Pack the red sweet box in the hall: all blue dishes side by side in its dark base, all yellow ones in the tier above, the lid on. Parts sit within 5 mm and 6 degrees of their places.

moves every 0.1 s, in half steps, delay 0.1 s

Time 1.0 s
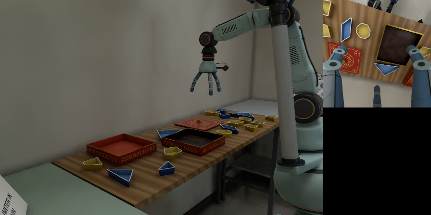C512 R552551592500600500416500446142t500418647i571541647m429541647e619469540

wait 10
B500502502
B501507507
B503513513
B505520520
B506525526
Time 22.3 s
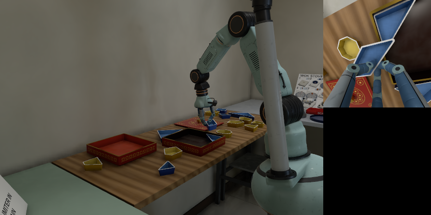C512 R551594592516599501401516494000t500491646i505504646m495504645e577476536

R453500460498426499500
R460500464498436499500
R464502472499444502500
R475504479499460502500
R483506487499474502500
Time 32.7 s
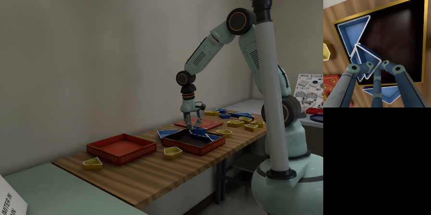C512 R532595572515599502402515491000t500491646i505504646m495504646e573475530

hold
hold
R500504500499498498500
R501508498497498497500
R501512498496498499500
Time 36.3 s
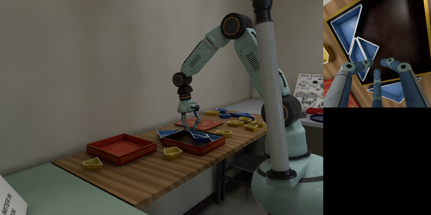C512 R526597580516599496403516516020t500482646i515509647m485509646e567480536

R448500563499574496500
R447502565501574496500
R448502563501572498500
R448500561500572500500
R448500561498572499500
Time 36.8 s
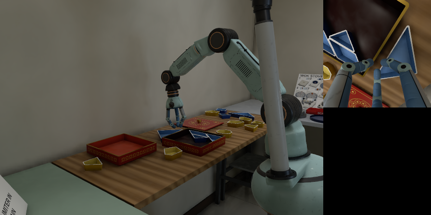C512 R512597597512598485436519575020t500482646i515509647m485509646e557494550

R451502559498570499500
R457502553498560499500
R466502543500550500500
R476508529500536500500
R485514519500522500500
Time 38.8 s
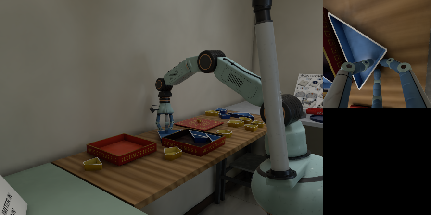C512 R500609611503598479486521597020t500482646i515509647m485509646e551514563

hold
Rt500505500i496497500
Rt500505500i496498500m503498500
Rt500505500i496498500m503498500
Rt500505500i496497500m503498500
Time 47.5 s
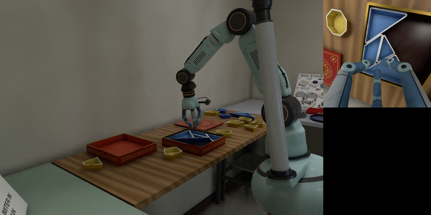C512 R536592582521598508410522462020t500482647i516509647m484509647e573475532

R530502535500574500500
R530500535500572500500
R530500533500570500500
R532500534500572500500
R530500533500570500500
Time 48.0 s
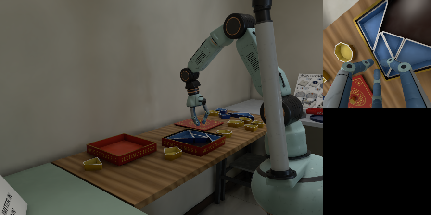C512 R545592591521598493407522529020t500482647i516509647m484509647e574479540

R524500527500558500500
R521500522501548498500
R514502516501534498500
R508500508500520500500
R505500503
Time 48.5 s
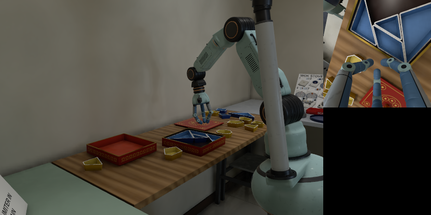C512 R550592597516597484430523567020t500482647i516509647m484509647e575480544

hold
R500500500500500500500
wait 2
B500498500
B500495500
B500491500
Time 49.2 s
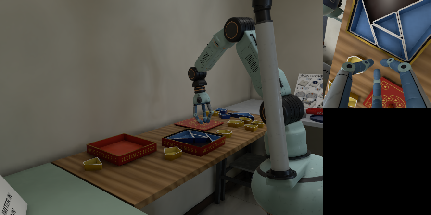C512 R551592598515597484431522569020t500482647i516509647m484509647e576480545

B500488500
B500485500
B500482500
B500480499
B500478499
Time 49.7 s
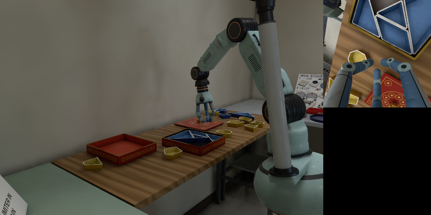C512 R556592604515597484431522569020t500482647i516509647m484509647e582480552

B500475500
B500472500
B499469499
B499467499
B500466500
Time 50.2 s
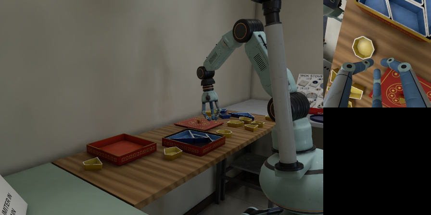C512 R567592615515597484431522569020t500482647i516509647m484509647e593480563

B500466500
B500464499
B500463499
B500462500
B500462500
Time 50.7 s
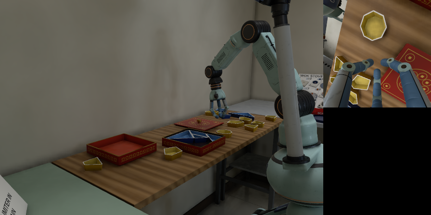C512 R579592628515597484431522569020t500482647i516509647m484509647e603480575

B500461499
B500461499
B500462499
B499462500
B499463500
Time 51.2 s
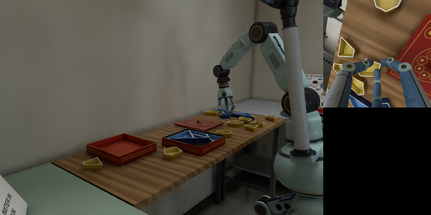C512 R595592645515597483431522569020t500482647i516509647m484509647e621480594

B500464499
B500464499
B500466500
B500469500
B500470499
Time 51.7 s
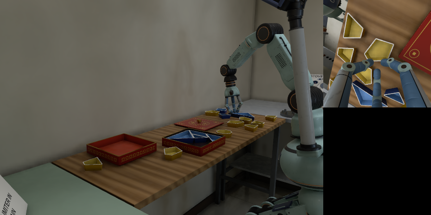C512 R609592660515597483431522569020t500482647i516509647m484509647e634480608

B500472499
B500475500
B500477500
B500479500
B500482500
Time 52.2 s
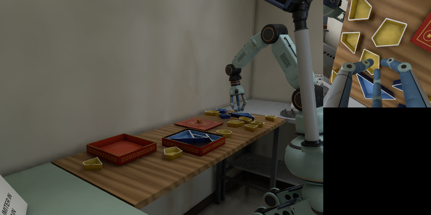C512 R618592670515597483432522569020t500482647i516509647m484509647e642480616

B500485500
B500488499
B500491499
B500494500
hold
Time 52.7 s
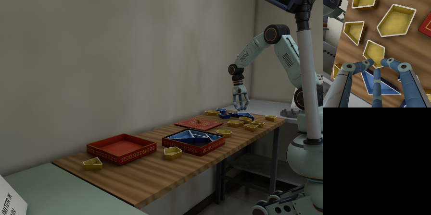C512 R623592676515597483432522570020t500482647i516509647m484509647e647480623

hold
hold
hold
hold
R505500505500512500500
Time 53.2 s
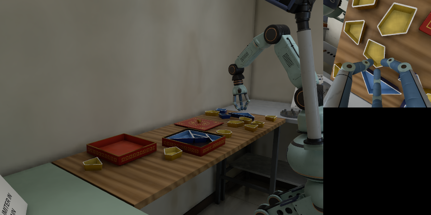C512 R623592676515597483432522570020t500482647i516509647m484509647e647480623

R510500511500526500500
R518500517500542500500
R524500525500558500500
R529500531500568500500
R531500529500572500500
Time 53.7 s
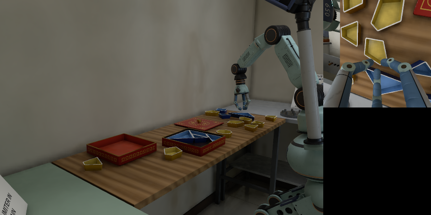C512 R628592680508597479462522590020t500482647i516509647m484509647e650482627

R533500530502576501500
R533500532502578499500
R531502531501576498500
R531502531500576500500
R531502529500574500500
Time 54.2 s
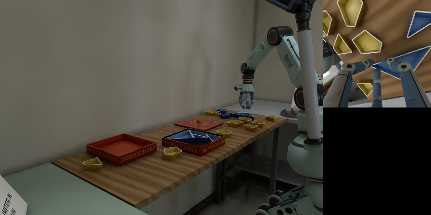C512 R636592689493598479532522592020t500482647i516509647m484509647e656482631

R533504530500576500500
R531504529502576499500
R531506529502576499500
R531508529500576500500
R530510529500574500500
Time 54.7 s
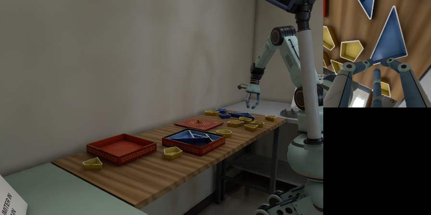C512 R645593697481598490586522547020t500482647i516509647m484509647e661482632

R524514525501564498500
R521516520501554498500
R515520514502538501500
R508520508502522501500
R503512503500510500500
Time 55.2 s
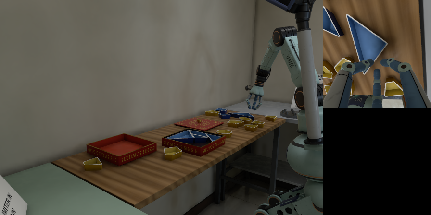C512 R651598703478598500598522500020t500482647i516509647m484509647e663483634

R502504501
hold
hold
R496504499
R492508500
R490510499501498498500
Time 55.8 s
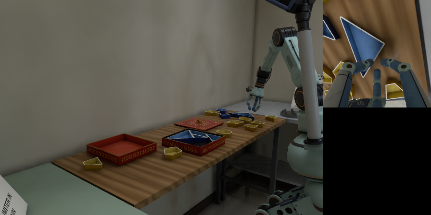C512 R650600703478598501598522497020t500482647i516509647m484509647e663484635

R488512497
R492516498
R496520499
R498526499
R500530500
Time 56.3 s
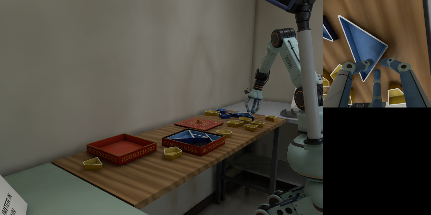C512 R648604703479598501598521498020t500482647i516509647m484509647e662485637

R500526500
R500516500
R500508500
hold
hold
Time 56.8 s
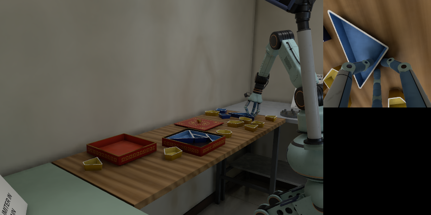C512 R648609703479598501598521498020t500482647i516509647m484509647e662487639

Rt500505500i496497500m504497500
hold
Rt500505500i496497500m505497500
Rt500505500i495497500m505497500
Rt500505500i495498500m505498500
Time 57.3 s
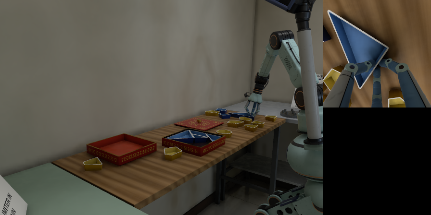C512 R648609703479598501598521498010t500487647i512506647m489506647e661487639

Rt500505500i495498500m505497500
Rt500500499i495497499m506497499
Rt500502499m504497499
Rt500510495i490493493m511493493
Rt500519490i481488485m519488485
Rt500524486i475485479m525485478
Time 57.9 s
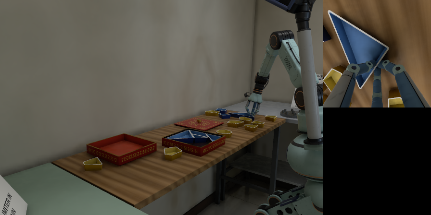C512 R648609703479598501598521498001t500490647i506504646m494504647e662487639

R500496500
R499482498500496500500
R496464493500492500500
R485450479500476500500
R474442466500458500500
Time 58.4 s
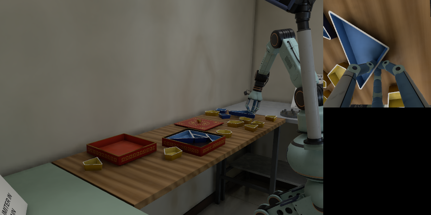C512 R647602701479598499598521507000t500491647i505504646m495504646e661484635

R463454453499442502500
R457468445499430502500
R453482442498424499500
R452492439498424499500
R452498439498424499500
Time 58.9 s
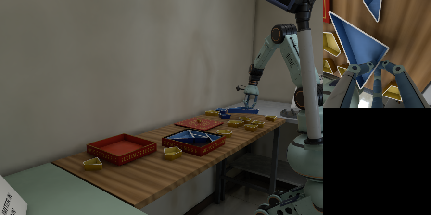C512 R635594686484598487573521565000t500491647i505504646m495504646e657479626

R452498439498424501500
R452500439498424501500
R452500439500426500500
R450498439500424500500
R452498439498424501500
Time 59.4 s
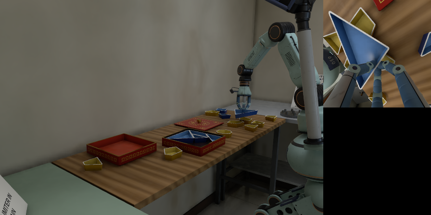C512 R622594669498598480511520597000t500491647i505504646m495504646e651477619

R452500439498422501500
R452500439498426499500
R451498437498424499500
R451498437500424500500
R453500438499424502500
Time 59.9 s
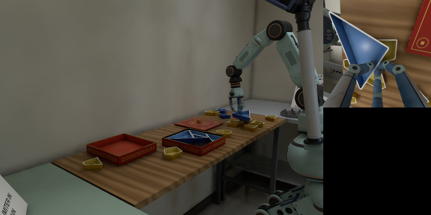C512 R610594653511598482448521583000t500491647i505504646m495504646e647476614

R453500438498426501500
R453500438498424499500
R453500438500424500500
R453498438500426500500
R453498438498424499500
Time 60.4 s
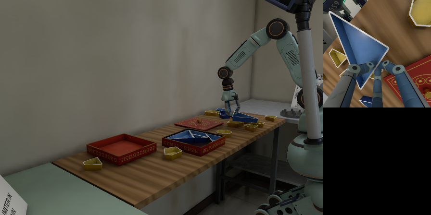C512 R595594634521598496404521520000t500491647i505504646m495504646e641476605

R452500439498426499500
R453500438500426500500
R455500436500424500500
R455500438498426499500
R455500438498426499500
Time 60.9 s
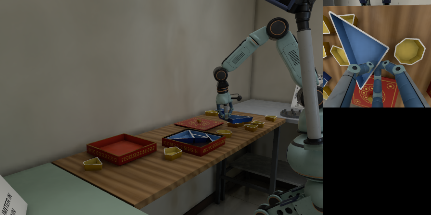C512 R583594619519598510412522457000t500491647i505504646m495504646e637476599

R455500438499426502500
R455498438499424502500
R455498438500424500500
R453500438500424500500
R454500440500426500500
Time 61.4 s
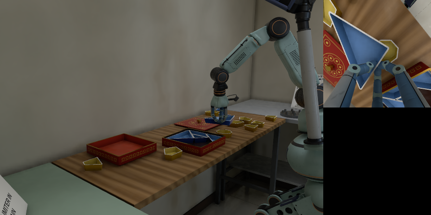C512 R570594602508598520463522410000t500491647i505504646m495504646e633477592

R456500439498424499500
R455498438498424499500
R455498438499424502500
R454500440499424502500
R454500440500422500500
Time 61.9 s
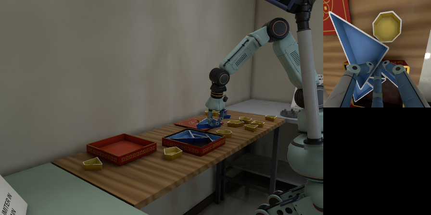C512 R557594585493598520532521408000t500491647i505504646m495504646e629478586

R453498438500422500500
R454500440499424502500
R454498440499424502500
R454500440500424500500
R455500442500426500500
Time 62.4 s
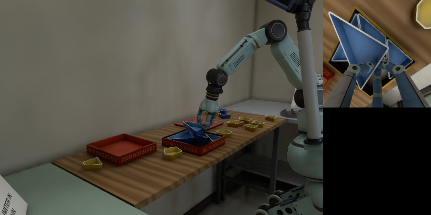C512 R544594568482598511586521454000t500491647i505504646m495504646e624481581

R462502448498434501500
R468502458498446501500
R475502470499460502500
R482504481499474502500
R492502490500486500500
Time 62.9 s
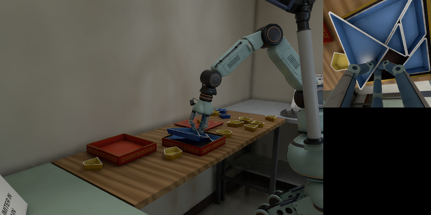C512 R534595556479598500598521502000t500491647i505504646m495504646e618485578

hold
hold
R500500500
R500500500499500502500
R501504496
R502510492
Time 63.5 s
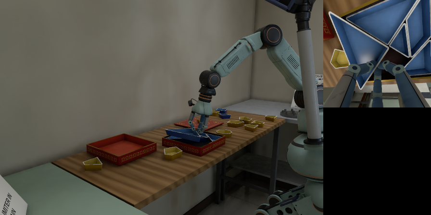C512 R534595555479598499598521506000t500491647i505504646m495504646e617486578

R502516492502502501500
R502520494
R501522496
R500524500
R499526502
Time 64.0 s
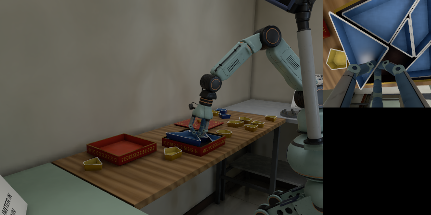C512 R534600554479598500598521505000t500491647i505504646m495504646e615488576

R496528501
R494526500
R496520501
R498512501
R500506500
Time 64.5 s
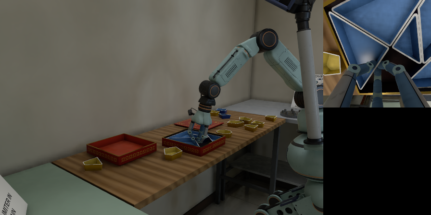C512 R533607554479598500598521505000t500491647i505504646m495504646e612491576

R500502500
Rm523485480
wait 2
R500502500t500511494i487492491m513492491
Rt500501500i499500500m501500500
Rt500498500i502501500m498501500
Rt500496500i503502500m497502500
